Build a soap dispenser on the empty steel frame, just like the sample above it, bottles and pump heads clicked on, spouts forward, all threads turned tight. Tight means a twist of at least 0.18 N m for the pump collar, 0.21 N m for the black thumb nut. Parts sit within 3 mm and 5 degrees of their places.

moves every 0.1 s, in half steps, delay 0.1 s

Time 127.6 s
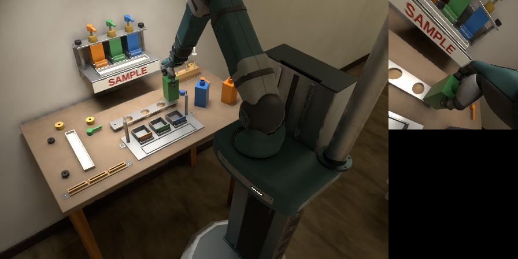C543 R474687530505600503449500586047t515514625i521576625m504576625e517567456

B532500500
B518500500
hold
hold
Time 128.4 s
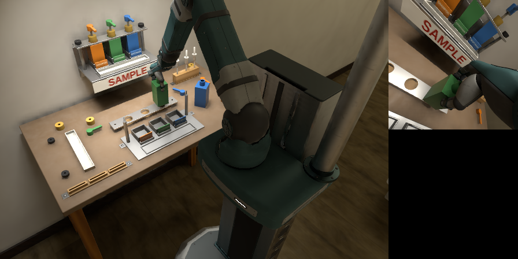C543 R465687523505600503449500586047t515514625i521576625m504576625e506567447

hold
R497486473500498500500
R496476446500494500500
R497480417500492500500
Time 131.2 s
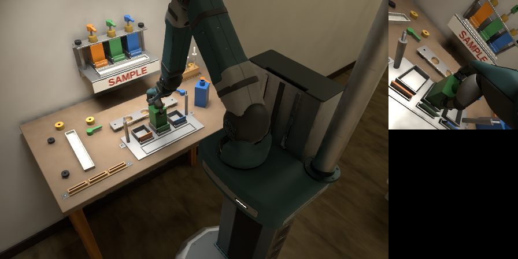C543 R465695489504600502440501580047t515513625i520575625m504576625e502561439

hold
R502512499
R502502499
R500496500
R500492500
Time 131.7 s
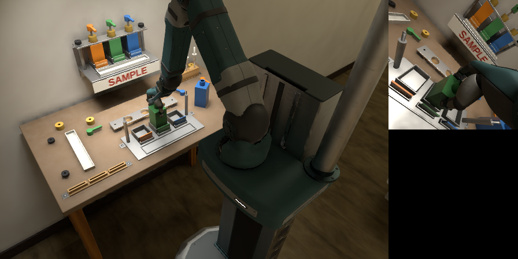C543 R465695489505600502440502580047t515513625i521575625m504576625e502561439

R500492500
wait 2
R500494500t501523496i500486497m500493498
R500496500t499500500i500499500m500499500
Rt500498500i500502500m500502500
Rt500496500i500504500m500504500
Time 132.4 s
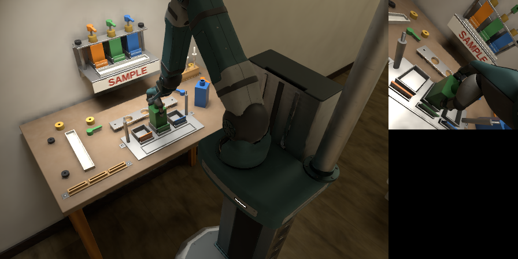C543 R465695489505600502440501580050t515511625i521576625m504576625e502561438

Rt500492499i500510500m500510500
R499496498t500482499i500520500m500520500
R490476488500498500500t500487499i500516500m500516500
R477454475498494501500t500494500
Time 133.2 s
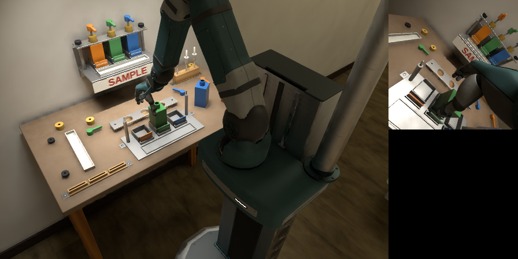C543 R455682479503600502432501574085t515496624i521596625m504596625e503553428

R455468441497486502500
R468478454498490501500
R479494471
R488506484498498501500
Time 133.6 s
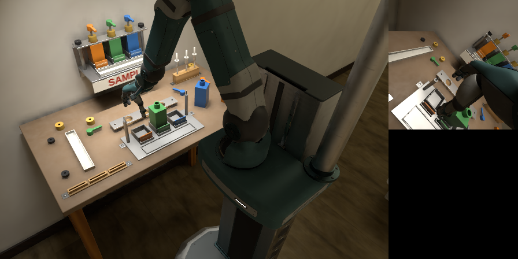C543 R447676468502600501426501567084t515497624i521596625m504596625e504549419

R493508493
hold
hold
hold
B498500500
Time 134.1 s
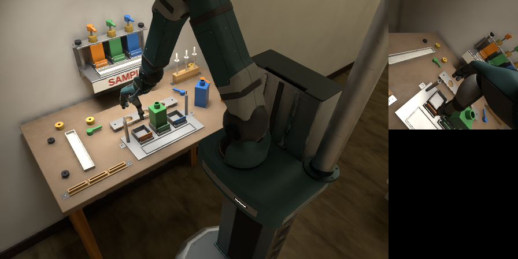C543 R446677466501600500426501567084t515497624i521596625m504596625e502549419

B493500500
B485500500
B477500500
B469500500
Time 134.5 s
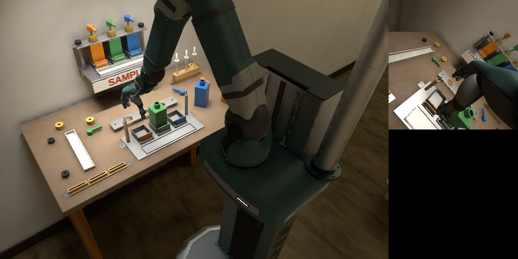C543 R448678468501600500426501567084t515497624i521596625m504596625e505549421

B461500500
B454500499
B449500499
B443500500
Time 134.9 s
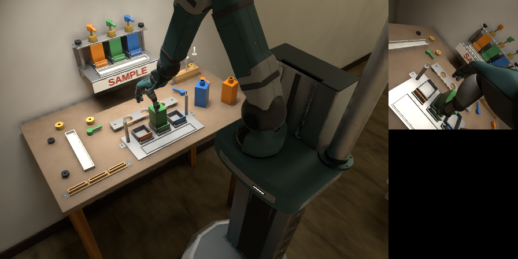C543 R461678478501600500426501567084t515497624i521596625m504596625e518549431

B438500500
B435500500
B432500499
B430500499
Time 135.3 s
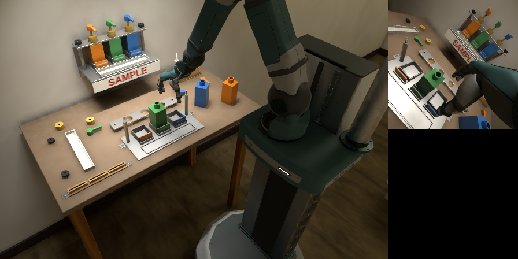C543 R482677494501600500426501567084t515497624i521596625m504596625e538549447

B429500500
B428500500
B429500500
B431500499
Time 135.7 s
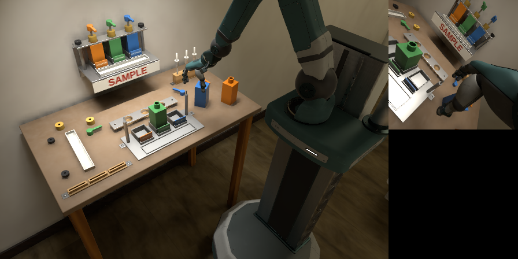C543 R506678513501600500426501567084t515497624i521596625m504596625e563549465

B434500499
B437500500
B442500500
B447500500
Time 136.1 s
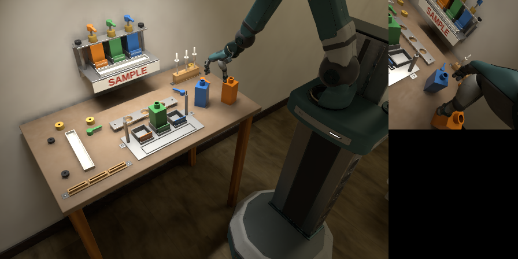C543 R530677531501600500426501567084t515497624i521596625m504596625e586549483

B453500500
B459500500
B467500499
B474500499
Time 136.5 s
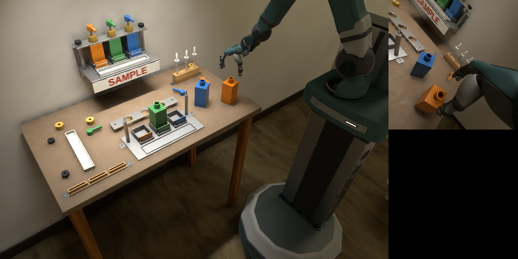C543 R546677543501600500426501567084t515497624i521596625m504596625e602549496

B482500500
B490500500
hold
hold
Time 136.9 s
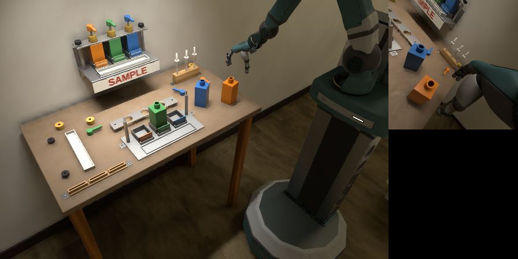C543 R553677549501600500426501567084t515497624i521596625m504596625e609549501

hold
hold
R485522484500496500500
R470544467499492503500
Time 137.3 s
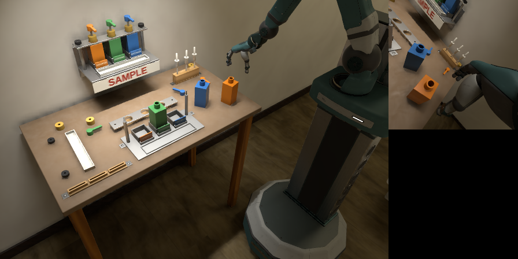C543 R553677549501600500426501567084t515497624i521596625m504596625e609549501

R466546465499492503500
R473538470498492501500
R482526476
R489516483499496503500
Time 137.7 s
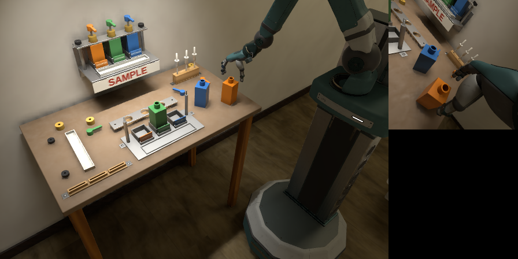C543 R547686542500600500422500563084t515497624i521596625m504597625e601554503

R494508490
hold
R499500498500500500500
hold
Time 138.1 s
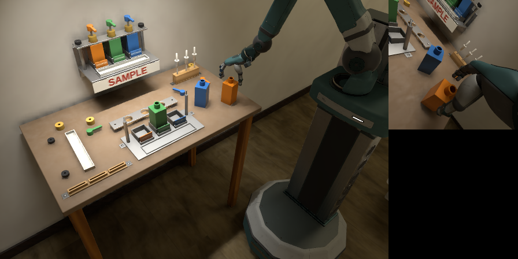C543 R545689540499600500421500562084t515497624i521596625m504597625e599556503

hold
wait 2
R500516500t500506500i500495500m500495500
R500532500
R500534500t500506500i500495500m500495500
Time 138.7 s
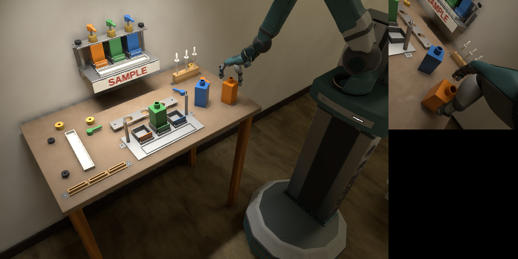C543 R545690540499600499421500562082t515499624i521595625m504596625e598556504

R500526500t500505500i500495500m500495500
R502518499t500505500i500495500m500495500
R500512500t500505500i500495500m500495500
Rt500505500i500495500m500495500
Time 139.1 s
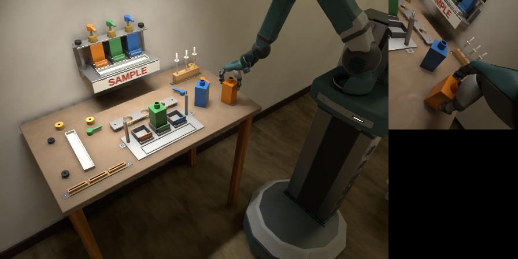C543 R545696540499600499421500562067t515506624i521588625m504589625e594560507

R500502500t500505500i500495500m500495500
Rt500505500i500495500m500495500
Rt500504500i500495500m500495500
Rt500504500i500495500m500495500
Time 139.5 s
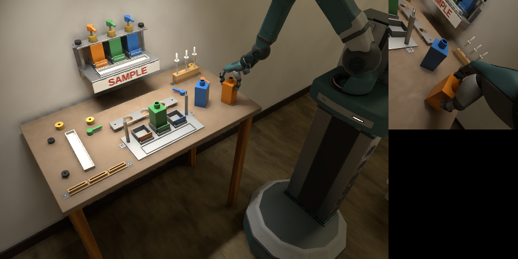C543 R545697540499600499421500562056t515512624i521582625m504583626e594561507

Rt500504500i500495500m500495500
R500500500t500501500i500499500m500499500
Rt501516498i500491499m500496499
Rt502531493i500482496m500491497
Rt503541488i500474494m500486496
Rt503539488
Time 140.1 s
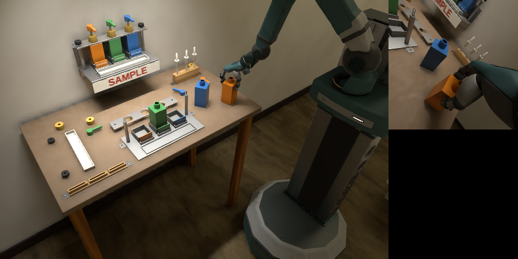C543 R545697540499600499421500562049t515515624i521578625m504579625e594561507

Rt504540487i499473493m500484496
R500494500
R501470502
R503442505500502500500
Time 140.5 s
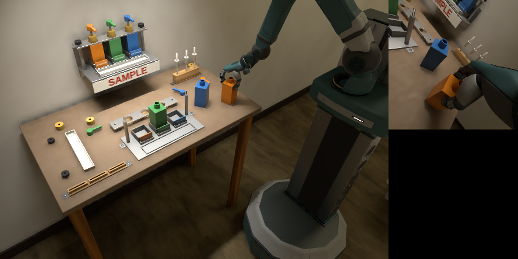C543 R545696540499600499421500562047t515516624i521578625m504578625e594561507

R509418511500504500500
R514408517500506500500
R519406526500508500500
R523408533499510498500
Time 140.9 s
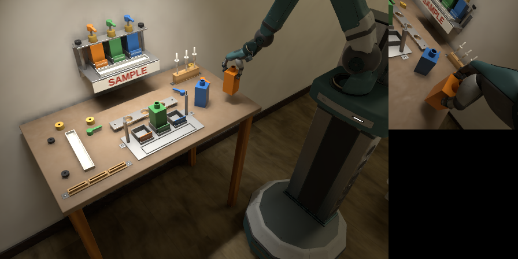C543 R547681542499600500423500564047t515516624i521578625m504578625e605551500

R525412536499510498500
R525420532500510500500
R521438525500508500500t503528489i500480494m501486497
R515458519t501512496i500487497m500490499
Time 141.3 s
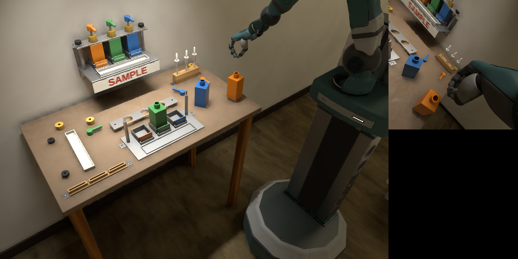C543 R552662549499600499428500569000t518547616i520556620m504564622e618543492

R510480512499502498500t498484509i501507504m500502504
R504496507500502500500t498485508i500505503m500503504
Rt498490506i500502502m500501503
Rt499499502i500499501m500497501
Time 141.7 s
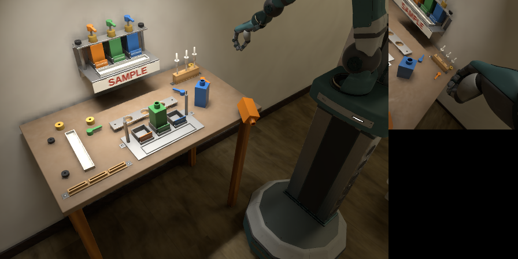C543 R554656551499600499430500571006t516539622i521560624m504561624e622541490

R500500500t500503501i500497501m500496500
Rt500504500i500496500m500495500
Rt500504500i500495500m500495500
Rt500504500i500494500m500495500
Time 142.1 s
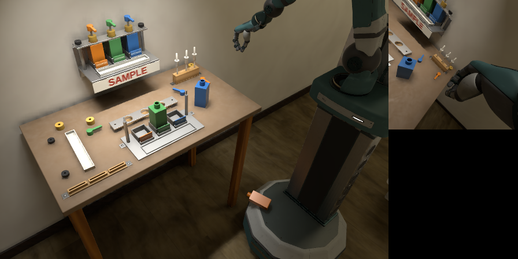C543 R554656551499600499430500571004t515539624i521558626m504557625e622542490

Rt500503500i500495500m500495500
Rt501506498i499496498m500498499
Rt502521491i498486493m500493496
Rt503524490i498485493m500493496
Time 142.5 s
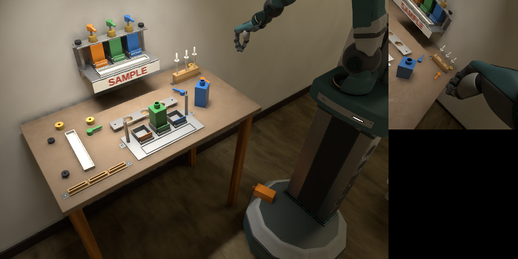C543 R554656551499600499430500571000t515542624i521553626m504551625e622542490

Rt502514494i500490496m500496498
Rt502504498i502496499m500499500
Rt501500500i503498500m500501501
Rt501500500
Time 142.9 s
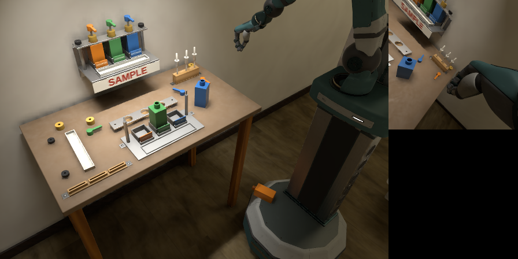C543 R554656551499600499430500571000t514545623i521553625m504550624e622542490

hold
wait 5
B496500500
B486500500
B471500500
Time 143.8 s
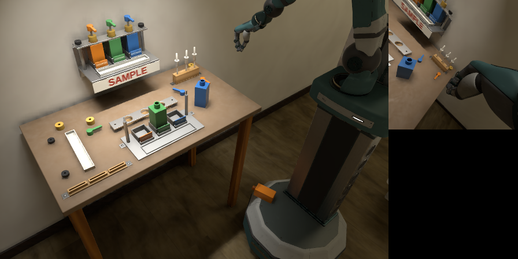C543 R554656551499600499430500571000t515543624i522553626m504551625e622542490

B457500500
B448500500
B443500500
Ri499498499 B443500500
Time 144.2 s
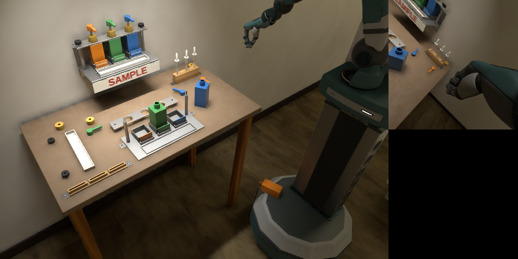C543 R568656562499600499430500571000t515543624i522553626m504551625e635542500

B449500500
Rt500502499 B459500500
B472500500
B487500500
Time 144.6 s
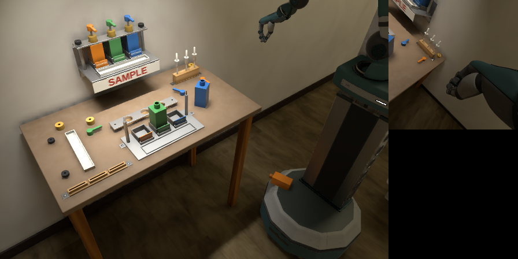C543 R585656575499600499430500571000t515543624i521553625m504551625e653542514

hold
hold
Rt501503500i500497499
hold
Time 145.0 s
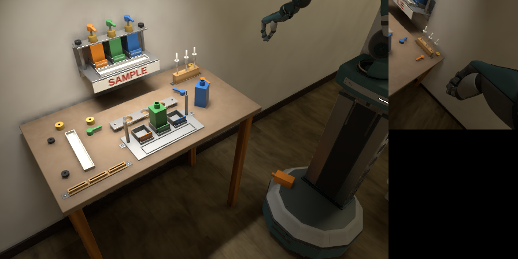C543 R587656577499600499430500571000t515543623i521553625m504551625e656542516

hold
Rt501503499
hold
hold
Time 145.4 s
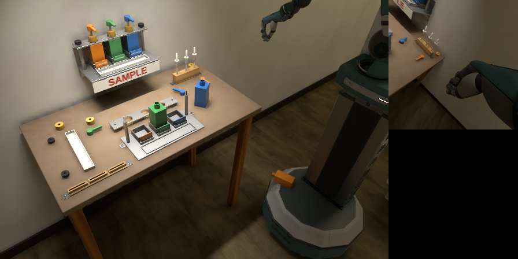C543 R588656577499600499430500571000t515543624i521553625m504551625e655542516

R506512498493508500500t501502499i500498499
R512526497485518502500t500490502i500509502m500511503
R518534498481526503500t500465503i502533503m499533504
R519538497479528501500t500449500i501544501m500545502
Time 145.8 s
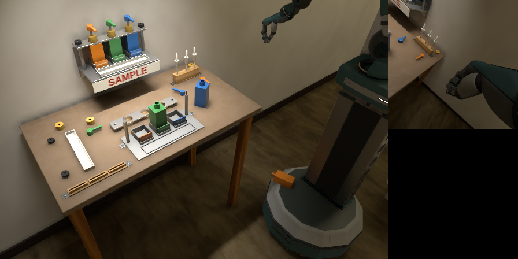C543 R589659576498600494435503576000t515542624i521555626m504553626e654542517

R521540496479530501500t500455497i499541496m501541497
R521540496479530501500
R521540496479532501500m501512497
R523540495479532501500m500505499
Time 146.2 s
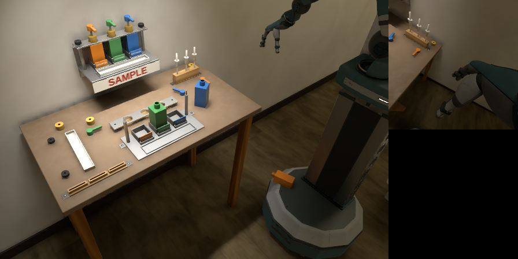C543 R593667575494598479452515587095t515491624i521600626m504602626e651544521

R523538495481532500500
R523540495480532499500
R521540496480532499500
R521540496483532499500
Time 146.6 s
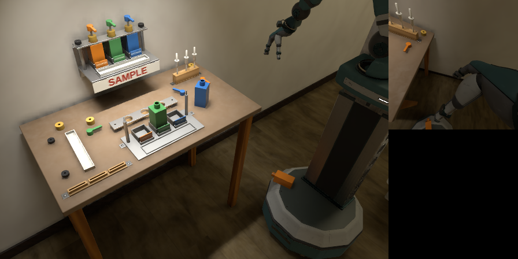C543 R597676573487593467474529592096t515488623i521601626m504606625e648547526

R523540495483532499500
R523540492483532496500
R522542493483532496500
R522542493485534498500
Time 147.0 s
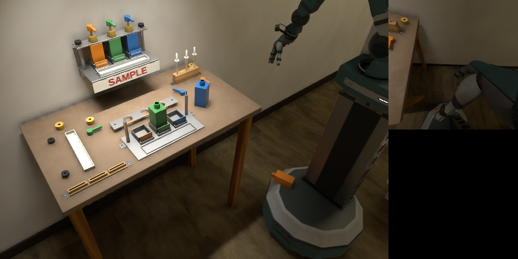C543 R601685571479589459498542591096t515488623i521601626m504606625e645551532

R522540493486534497500
R522540493485532495500
R522540493484532494500
R521540492485534495500
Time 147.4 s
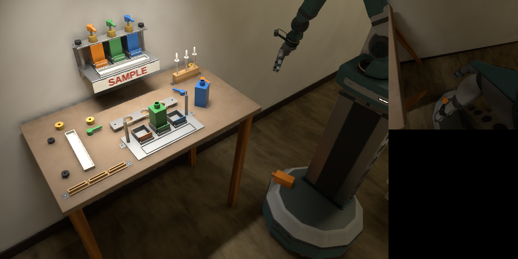C543 R605693569470584455521552583096t515488623i521601626m504606625e642555538

R522540490487534494500
R522542490487534494500
R521542489486534493500
R523542483487534491500
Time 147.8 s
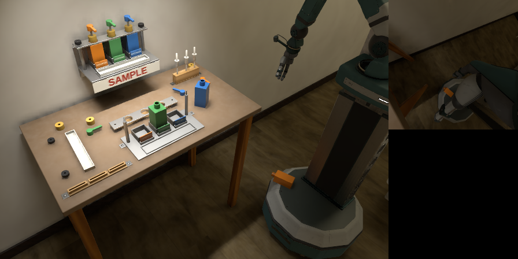C543 R610702567462581455543558569096t515488623i521601626m504606625e639561544

R523544480487534491500
R523544480489534490500
R524544478489532490500
R525546472488532489500
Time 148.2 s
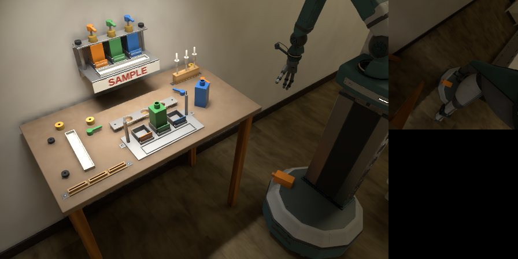C543 R614712563456580458563560549096t515488623i521601626m504606625e636567549

R524546470490534488500
R524546470491534487500
R526548469490532485500
R526548469490532485500
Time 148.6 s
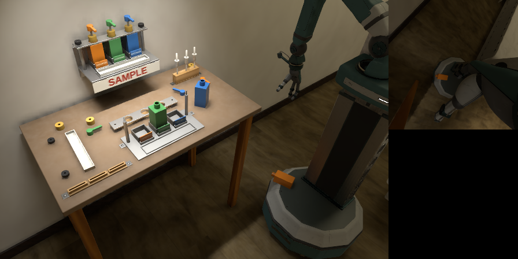C543 R620722558454581464578557527096t515488623i521601626m504606625e632575554

R524546468492532484500
R524548468494532483500
R524548468493532481500
R524548468494532480500
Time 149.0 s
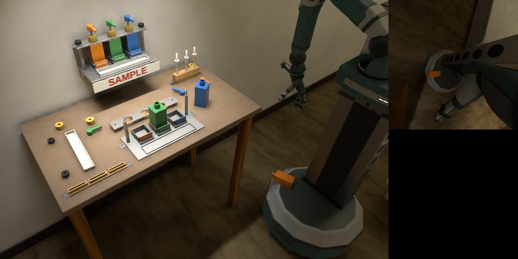C543 R626733551455584469588548503096t515488623i521601626m504606625e628586558

R523548469494530480500
R524548468496530479500
R524550468498530478500
R524550468497528476500
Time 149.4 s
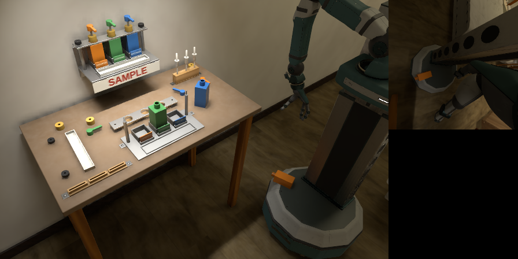C543 R631743545462589475592534480096t515488623i521601626m504606625e624597560

R524550468497526476500
R524550468498526475500
R523550469500526474500
R522546472501524476500
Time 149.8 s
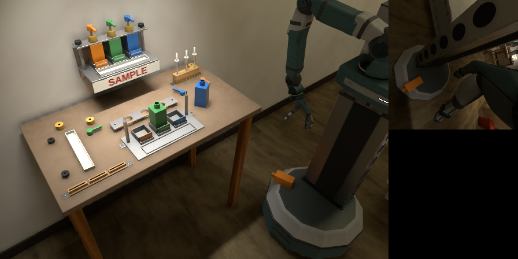C543 R637755538474595480590516461096t515488623i521601626m504606625e619611561

R518538476501518480500
R514528481502512485500
R509520487501508490500
R506512494500506493500
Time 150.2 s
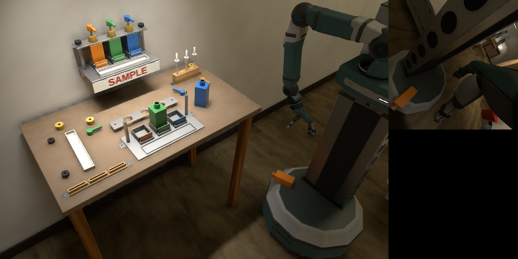C543 R642763533487598484585503448096t515488623i521601626m504606625e616622559

R503504498
hold
hold
R500500500
